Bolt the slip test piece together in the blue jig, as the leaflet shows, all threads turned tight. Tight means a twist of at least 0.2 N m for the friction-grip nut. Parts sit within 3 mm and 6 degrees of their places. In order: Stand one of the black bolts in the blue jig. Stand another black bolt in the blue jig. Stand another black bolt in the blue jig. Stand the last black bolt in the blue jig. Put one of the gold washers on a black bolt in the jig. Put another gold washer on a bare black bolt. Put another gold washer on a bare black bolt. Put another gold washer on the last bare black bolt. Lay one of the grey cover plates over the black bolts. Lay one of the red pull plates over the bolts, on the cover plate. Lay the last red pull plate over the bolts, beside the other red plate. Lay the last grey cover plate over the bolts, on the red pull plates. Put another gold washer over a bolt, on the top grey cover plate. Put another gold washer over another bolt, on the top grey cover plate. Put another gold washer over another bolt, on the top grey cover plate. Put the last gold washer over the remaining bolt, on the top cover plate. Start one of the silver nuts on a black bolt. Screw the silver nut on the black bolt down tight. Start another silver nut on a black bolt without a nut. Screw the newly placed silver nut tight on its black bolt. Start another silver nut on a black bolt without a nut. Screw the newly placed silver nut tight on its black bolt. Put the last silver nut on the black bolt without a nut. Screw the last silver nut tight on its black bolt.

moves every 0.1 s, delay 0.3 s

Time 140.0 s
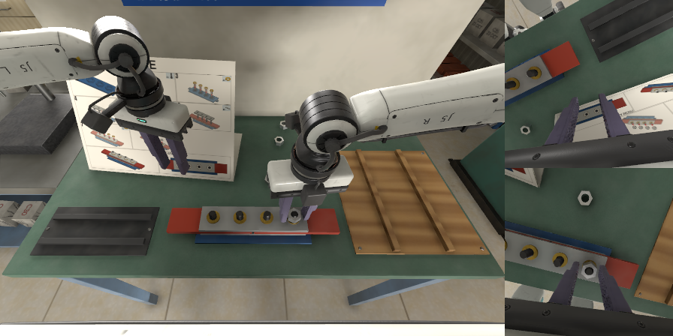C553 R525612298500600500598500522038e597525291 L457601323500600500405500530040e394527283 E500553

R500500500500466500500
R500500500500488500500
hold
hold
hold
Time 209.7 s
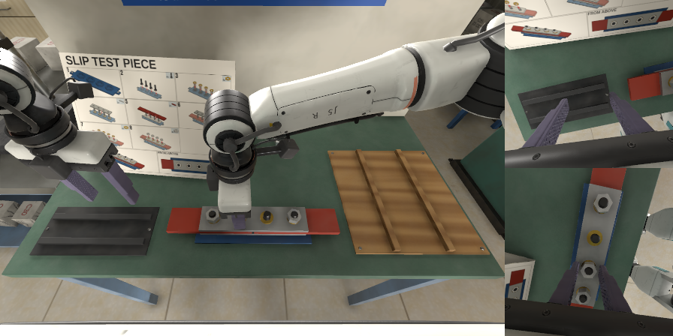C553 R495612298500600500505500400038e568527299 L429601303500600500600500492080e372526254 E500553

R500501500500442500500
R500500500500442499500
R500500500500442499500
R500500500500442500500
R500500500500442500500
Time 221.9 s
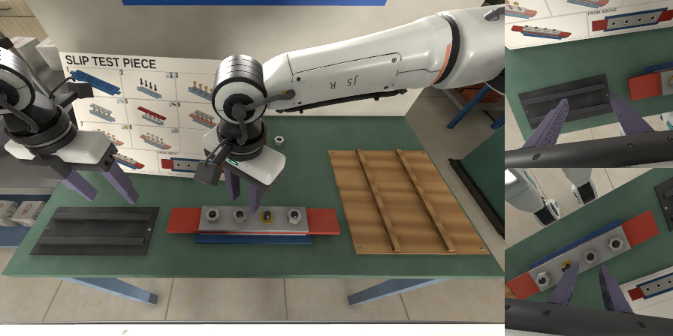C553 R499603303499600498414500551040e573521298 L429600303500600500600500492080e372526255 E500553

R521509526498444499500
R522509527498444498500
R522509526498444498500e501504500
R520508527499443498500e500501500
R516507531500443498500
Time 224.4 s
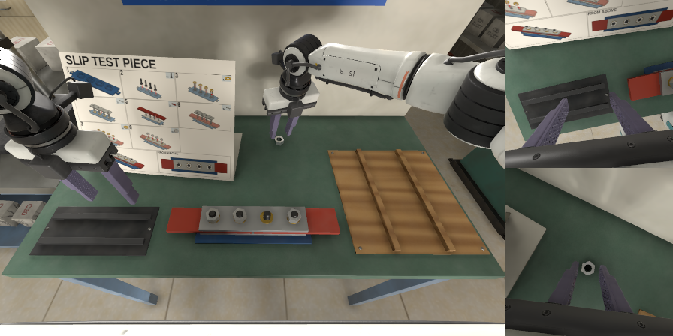C553 R523617369494598520596500529040e574538299 L429600303500600500600500492080e372526254 E500553

R500509500
hold
hold
R500498500
R500490500
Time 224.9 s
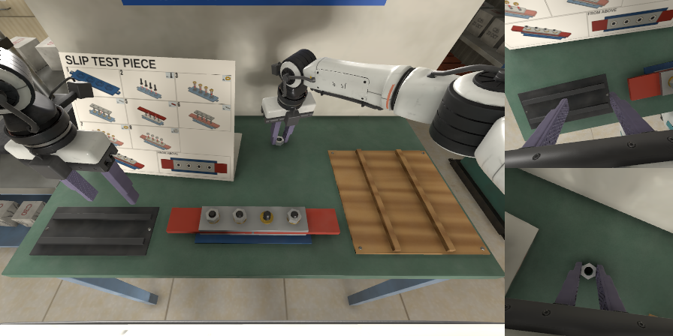C553 R523625369495598519597500524026e572542299 L429600303500600500600500492080e372526254 E500553

R500482499
R499480493500499500500
R497481483500497500500
R494484467500495500500
R491486452500494500500e528482494 Le500500500
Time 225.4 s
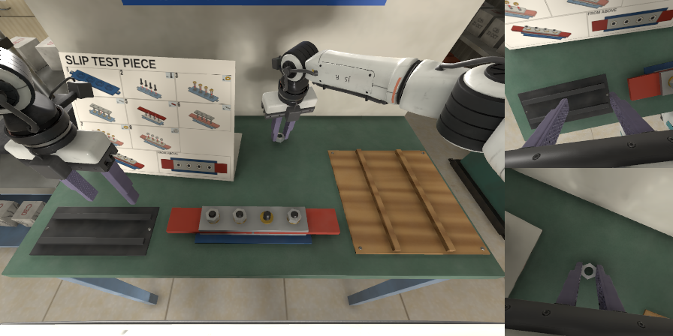C553 R523620369495598519597500524026e573539299 L429600303500600500600500492080e372526254 E500553

R490486442499493500500
R489485439499492500500
R488486438498492500500
R488486438498492500500
R488485438499492500500
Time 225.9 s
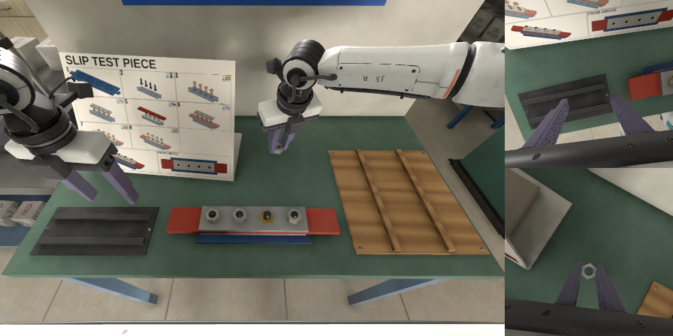C553 R519611346493598520594500534026e586531296 L429600303500600500600500492080e372526255 E500553

R488486438499492500500
R489489441499492500500e498488499
R490494447499493499500
R492502462499495500500
R495507479499497500500
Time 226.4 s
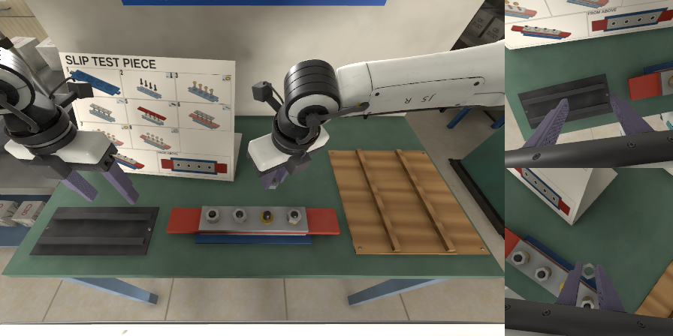C553 R512603313490598518588500548026e593525293 L429600303500600500600500492080e372526254 E500553

R498506491
R499502497
hold
hold
R500506501
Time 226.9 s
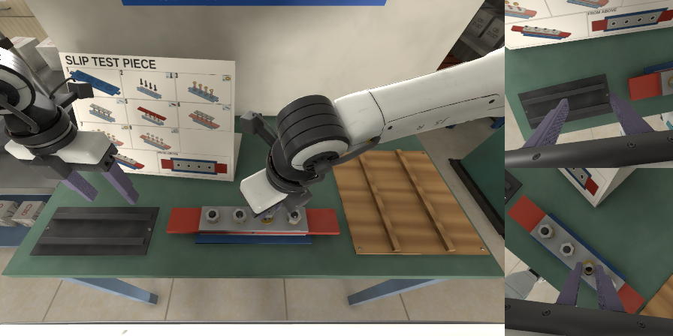C553 R510604298490598517584500554026e590523294 L429601303500600500600500492080e372526254 E500553

R499511501
R499513501
R500512500
R500508500
hold
hold
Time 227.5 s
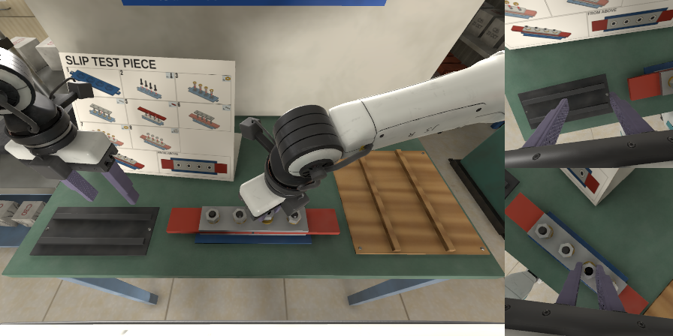C553 R510608299490598517585499553026e589525295 L429601303500600500600500492080e372526254 E500553

R499501500500500500514
hold
hold
R500501500
R501500500499500500500
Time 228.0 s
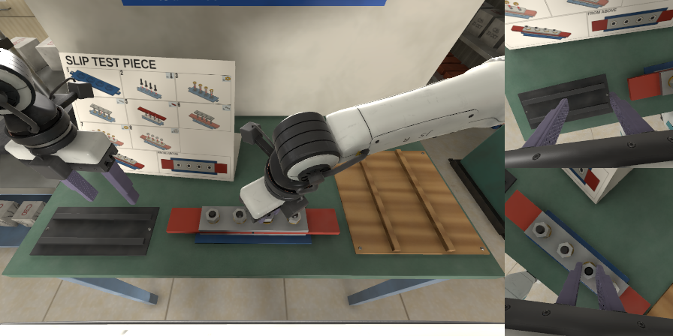C553 R510610299490598517585500553026e589526295 L429601303500600500600500492080e372526255 E500553

R501501500495500497500
R501501499491500494500
R500500499489500493500
R500500499490500494460
R500500499494500496500
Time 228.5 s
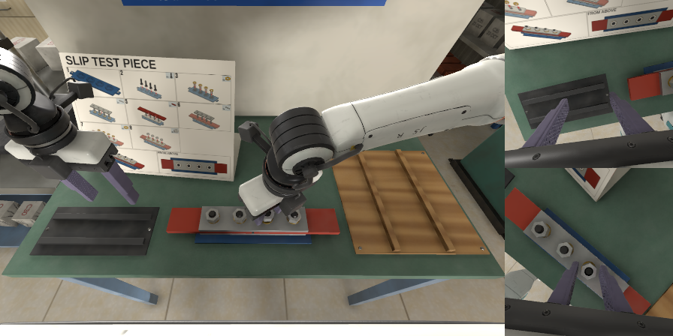C553 R510610299493599512585500553040e588527295 L429601303500600500600500492080e372526255 E500553

hold
hold
hold
hold
R500500500500504501500
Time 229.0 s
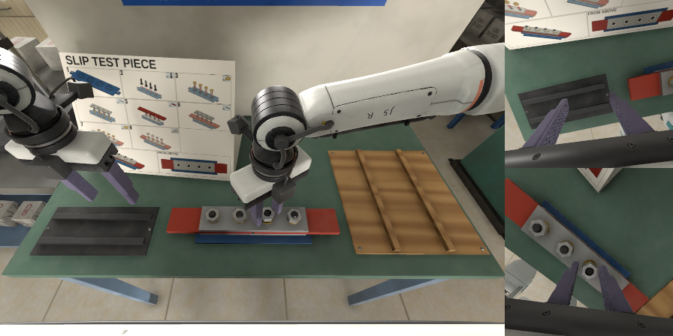C553 R510610298500600500584500554040e583527297 L429601303500600500600500492080e372526254 E500553

R500501500500523500500
R499501500500544500500
R499501499500554500500e501497500
R500501500500557501500
R499501500500557501500
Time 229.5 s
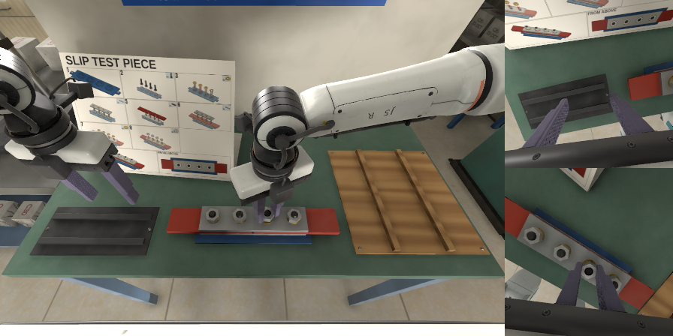C553 R510610298500600500595499532026e583527297 L429601303500600500600500492080e372526255 E500553

R499501500500557500500
R499501500500556500500
R499501500500556501500e500500500
R499501500500557501500
R499501500500557501500
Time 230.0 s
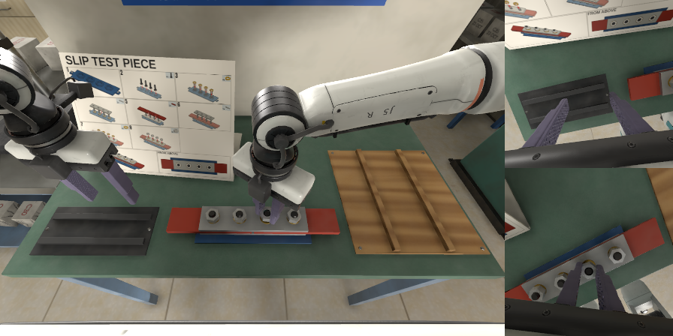C553 R510610298501600500575499433026e583527297 L429600303500600500600500492080e372526255 E500553

R499501500500556500500e499500500
R499501500500556500500
R499501500501557500500
R499501500501557500500e500498500
R499501500500556500500
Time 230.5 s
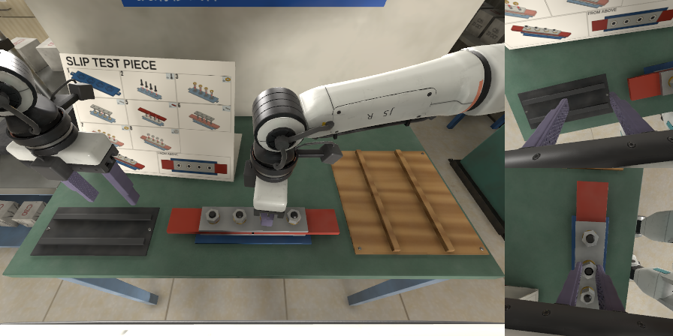C553 R510611298500600500479500402026e583527297 L429601303500600500600500492080e372526255 E500553

R499501501500556500500
R499501501500557500500
R499501501500557500500
R499501500501557500500e500497500
R500501500501557500500
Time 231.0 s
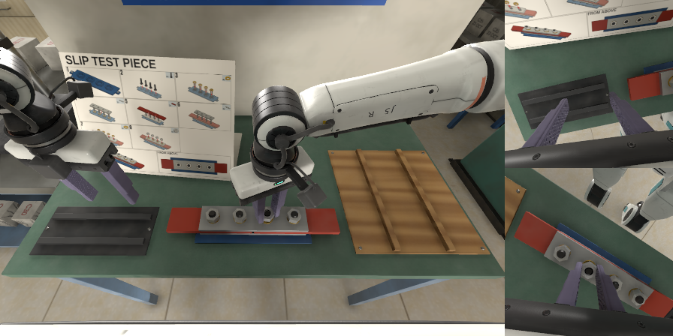C553 R510610298500600500404500471026e583526297 L429600303500600500600500492080e372526255 E500553

R500501501500556500500
R500500501500552500512
R500500500500533500500
R500500500500512500500
R500500500500502500500
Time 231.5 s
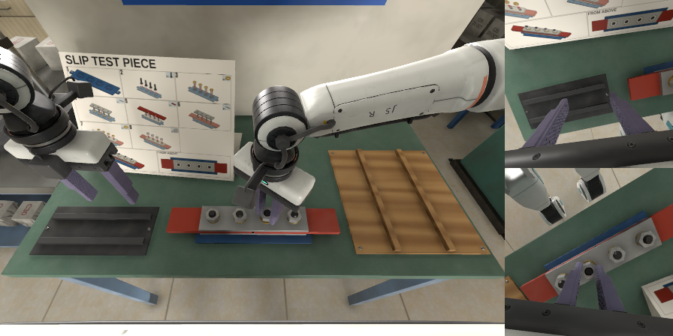C553 R510610298500600500421500561026e583525297 L429600303500600500600500492080e372526255 E500553

R500500501500496500500
R500500501500476500500e499497500
R500500500500454500500
R500500500500444500500
R500501500500442500500
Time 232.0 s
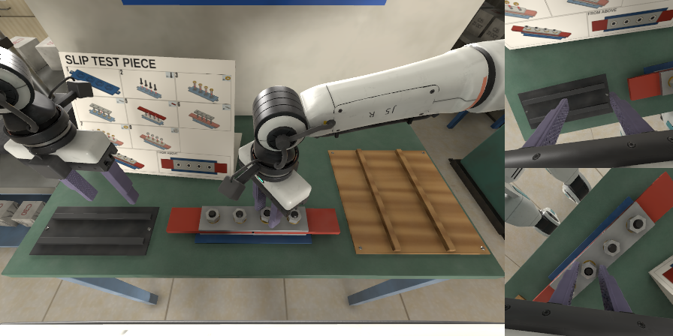C553 R510611298500600500437500577038e583526297 L429600303500600500600500492080e372526254 E500553

R500500500500442500500
R500500500500442500500
R500500500500441500500e500498500
R500500500500441500500
R500500500500442500500
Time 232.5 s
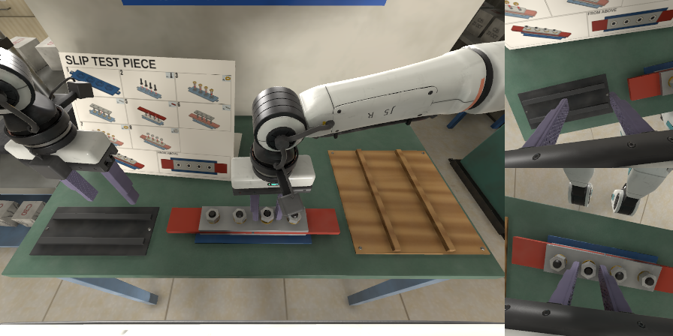C553 R510611298500600500401500484038e583526297 L429601303500600500600500492080e372526254 E500553

R500500500500442500500
R500500500500442500500
R500500500500442500500
R500500500500442500500e499499500
R500500500500442500500
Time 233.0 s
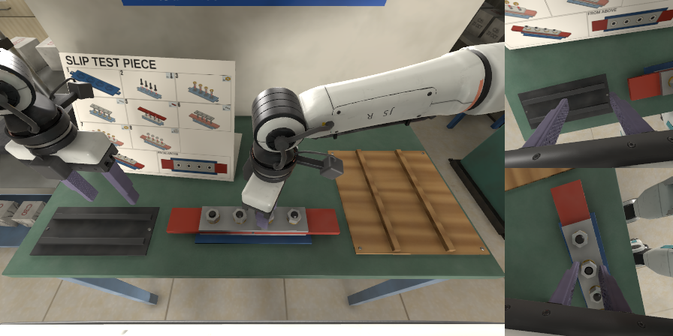C553 R510611298500600500459500409038e583527297 L429601303500600500600500492080e372526255 E500553

R500500500500442500500
R500500500500442500500
R500500500500442500500
R500500500500441500500e498499500
R500500500500441499500
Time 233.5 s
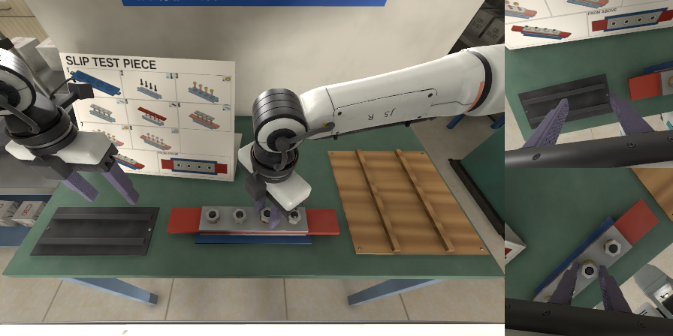C553 R510611298500600500561500421038e583527297 L429601303500600500600500492080e372526255 E500553

R500500500500442499500
R500500499500442500500
R500500500500442500500
R500500500500442500500
R500500500500446500462e498498500
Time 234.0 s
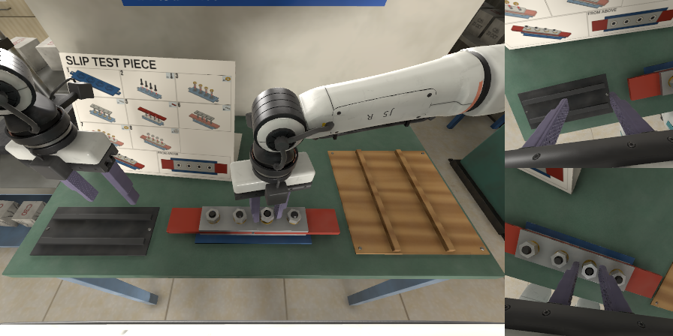C553 R510611298500600500596500529038e583527297 L429601303500600500600500492080e372526255 E500553

R500500500500466500500
R500500500
R500500500500498500500
hold
hold
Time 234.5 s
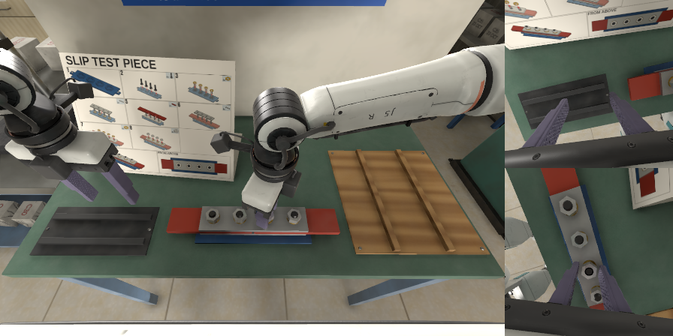C553 R510611298500600500542500591038e583527297 L429601303500600500600500492080e372526255 E500553

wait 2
R500500500500524500500
R500500500500549500500
R500500500500558500500
R500500500500558500500e499498500
R500500499500558500500
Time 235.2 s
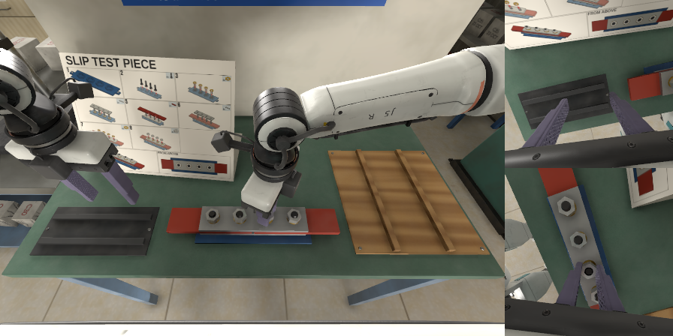C553 R510611298500600500554500584026e583527297 L429601303500600500600500492080e372526254 E500553

R500500499500558500500
R500500499499558500500
R499500499499558500500e500497500
R499500499500558500500
R499500499500558500500
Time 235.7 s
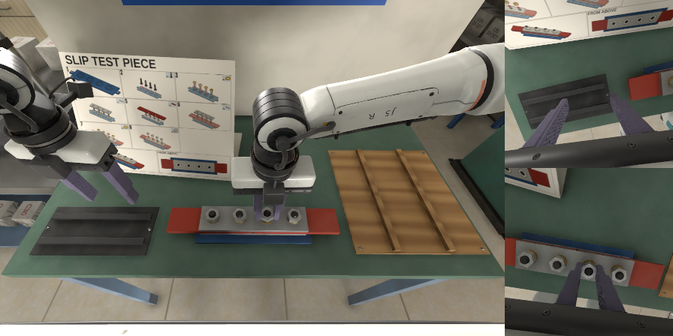C553 R510611298500600501600500492026e583527297 L429600303500600500600500492080e372526254 E500553

R499500500500559501500
R499500500500559501500
R499500500500558501500
R499500500500558501500
R499500500500558501500e499499500
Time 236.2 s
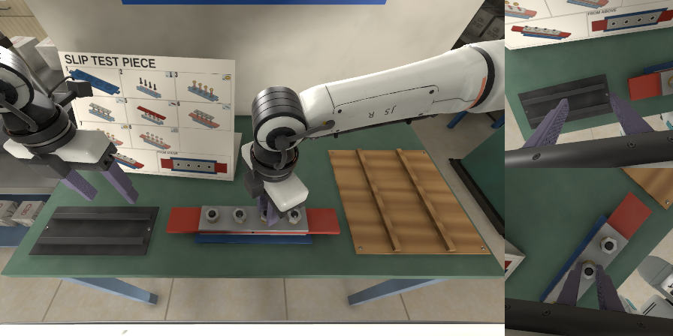C553 R510610298500600500539500408026e583526297 L429600303500600500600500492080e372526254 E500553

R499500500500558501500
R499500500500559501500
R499500501500559500500e500497500
R499500501500558500500
R499500501501558500500
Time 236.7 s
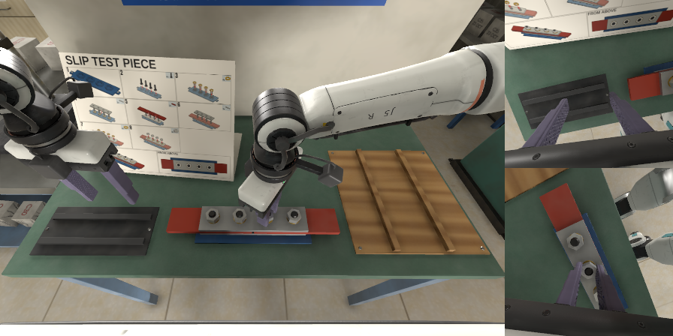C553 R510611298500600500437500423026e583527297 L429601303500600500600500492080e372526254 E500553

R499500501501558501500
R499500501500558501500
R500500501500559500500
R500500501501555500512e499497500
R500500501501534500500
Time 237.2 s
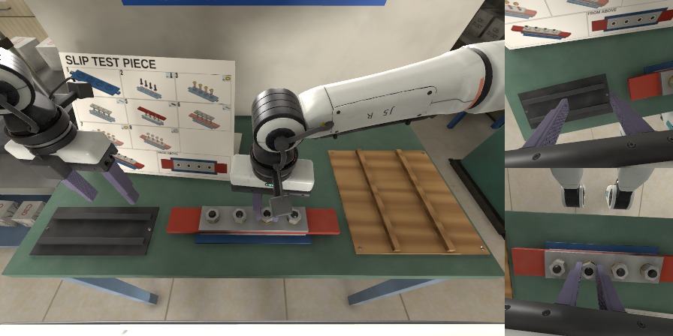C553 R510611298500600500401500510026e583526297 L429601303500600500600500492080e372526255 E500553

R500500501500512500500
hold
hold
hold
R500500499500496500500
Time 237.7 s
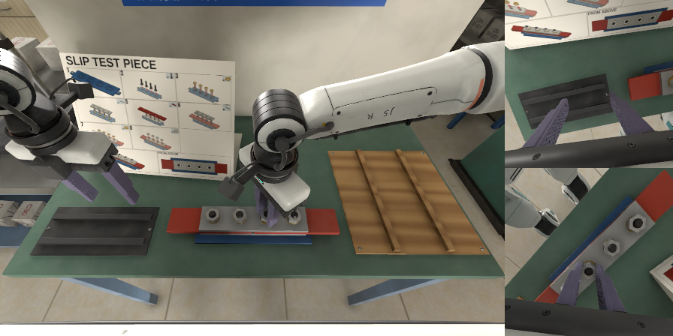C553 R510611298500600500442500582031e583526297 L429601303500600500600500492080e372526255 E500553

R500500500500476500500
R500500500500454500500
R500500500500444500500
R500500500500442500500
R500500500500442500500e499498500
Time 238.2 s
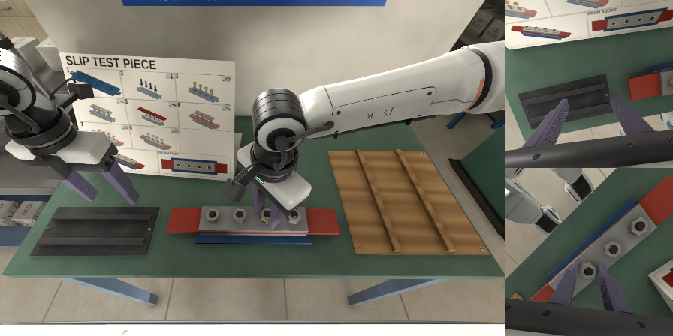C553 R510611298500600500431500572038e583526297 L429601303500600500600500492080e372526255 E500553

R500500500500442500500
R500500500500441500500
R500500500500441500500
R500500500500442500500
R500500500500442500500
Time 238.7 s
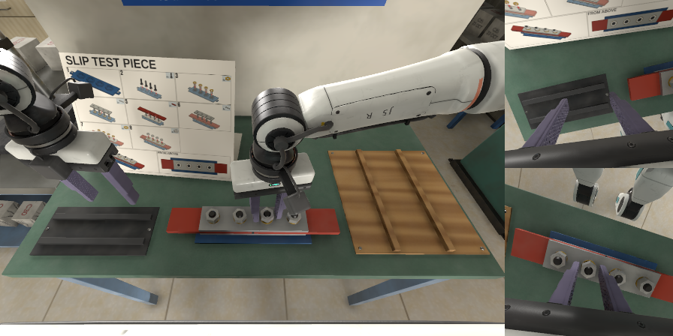C553 R510611298500600500404500474038e583526297 L429601303500600500600500492080e372526255 E500553

R500500500500442500500e500499500
R500500500500442500500
R500500500500442500500
R500501499499442500500
R500500500499442500500
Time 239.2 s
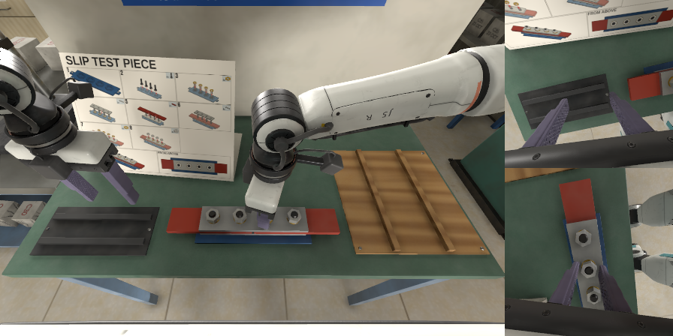C553 R510611298500600500469500405038e583527297 L429601303500600500600500492080e372526255 E500553

R500500500500442500500e499498500
R500500500500442500500
R500500500500441500500
R500500500500442500500
R501500500500442500500
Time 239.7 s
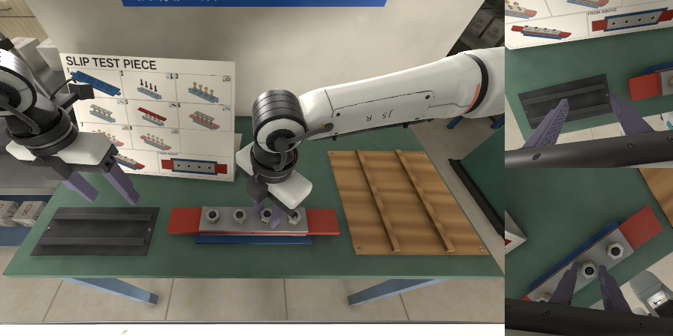C553 R510612298500600500577500436038e583528297 L429601303500600500600500492080e372526255 E500553

R500500500500442500500
R500500500500442500500e498498500
R500500500500442500500
R500500500500445500462
R500500500500466500500
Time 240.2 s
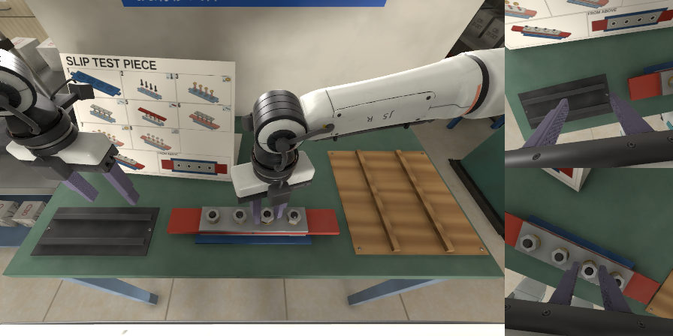C553 R510612298500600500592500539038e584528297 L429601303500600500600500492080e372526255 E500553

R500500500501488500500
hold
R500500500500500500500
hold
R500500500500504500500
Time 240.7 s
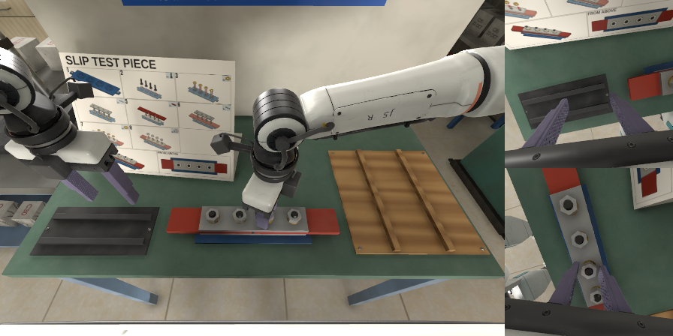C553 R510611298500600500542500591038e583527297 L429601303500600500600500492080e372526254 E500553

R500500500500524500500
R500500500500546500500
R500500500500556500500e499497500
R500500500500558500500
R500500500500558500500
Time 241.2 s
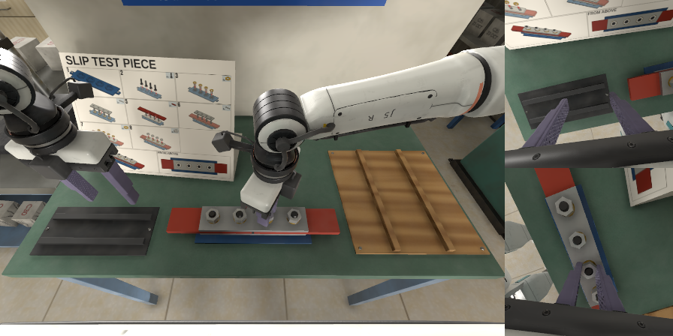C553 R510611298500600500555500584026e584528297 L429601303500600500600500492080e372526254 E500553

R500500500500558500500
R500500500500559500500
R499500500500559501500e499499500
R499500500500558501500
R499500500500558501500
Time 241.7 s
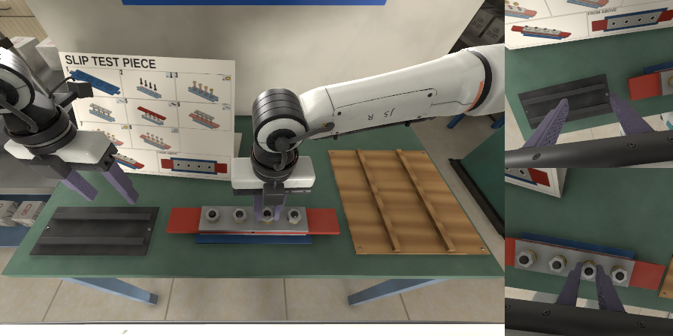C553 R510611298500600500600500492026e583527297 L429600303500600500600500492080e372526254 E500553

R499500500500558501500e499500500
R499500500500558501500
R499500500500558501500
R499500500500559501500e501498499
R499500500500559500500
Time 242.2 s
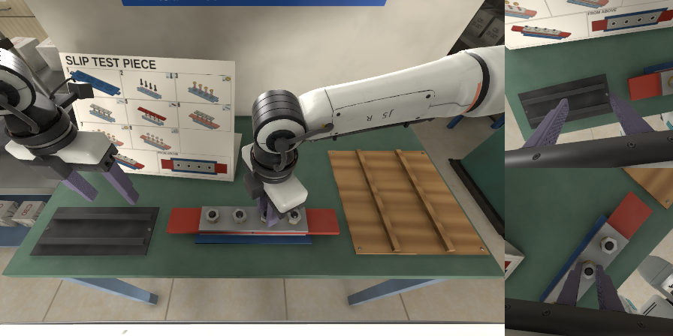C553 R510612298500600500549500413026e583527297 L429601303500600500600500492080e372526254 E500553

R499500500500558500500
R499500500501558501500
R499500500501558501500
R499500501500558500500
R499500501500558500500
